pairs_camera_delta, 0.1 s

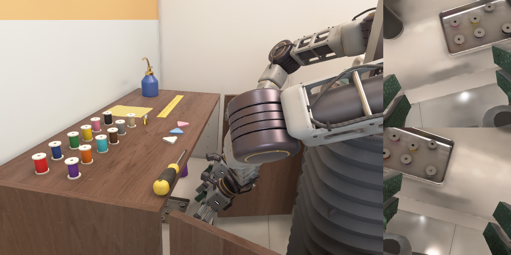R 48 228 1069, -60 69 41, 22 -35 91, 112. L 15 292 912, -61 66 43, 23 -37 90, 112. Camera 1160, 1 -93 -37

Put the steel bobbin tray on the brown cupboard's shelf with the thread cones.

R: position x=+43 y=-2 z=-6 rotation rx=+0.0 ry=+0.0 rz=+0.0 grip=+1 | L: position x=+42 y=+1 z=-14 rotation rx=-0.4 ry=-0.1 rz=-0.1
